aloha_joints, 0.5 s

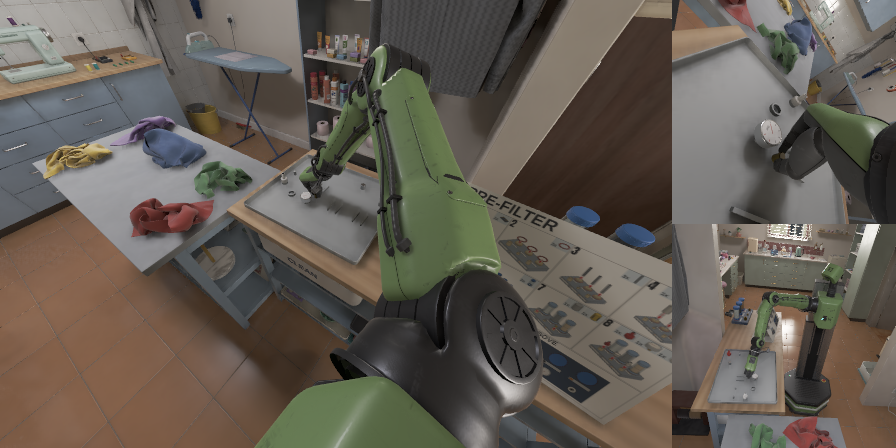R joints -61 135 84 -7 123, 572 -481 26, 2 -26 -97, 100 7 0, 2, tips 15 33 124, 16 57 125, 6 44 69, -10 40 61. Torso joints 630. Base. Head -49 48. Camera 102 -59 563, 44 -50 -75, -75 -66 0
[-1.066, 2.355, 1.466, -0.129, 2.150, 0.03, 0.015, 0.033, 0.124, 0.016, 0.057, 0.125, 0.006, 0.044, 0.069, -0.010, 0.040, 0.061, 0.630, 0.000, 0.000, 0.000, -0.850, 0.845]

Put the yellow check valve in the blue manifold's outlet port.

[-0.961, 2.295, 1.448, 0.038, 2.023, 0.00, 0.016, 0.042, 0.121, 0.017, 0.049, 0.122, 0.006, 0.044, 0.064, -0.010, 0.041, 0.057, 0.630, 0.000, 0.000, 0.000, -0.849, 0.845]
